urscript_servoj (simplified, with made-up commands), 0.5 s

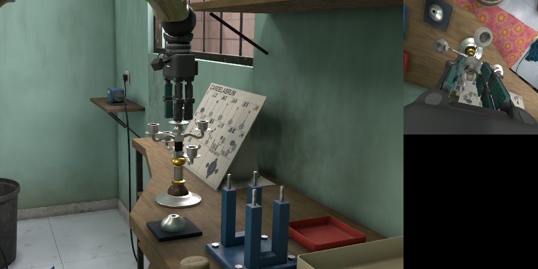R joints 136 8 45 90 -38 -65 44, 754 57 1060, 0 0 -100, -11 99 0, 38. Torso joints 563. Camera 282 -1122 1259, 41 89 -20, 91 -41 1
servoj([2.3774, 0.1420, 0.7783, 1.5697, -0.6687, -1.1387, 0.7689])
rq_move(169)
set_torso([0.563])

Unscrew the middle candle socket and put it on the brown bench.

servoj([2.5006, -0.0144, 0.5565, 1.5665, -0.3728, -1.0398, 1.6680])
set_torso([0.562])
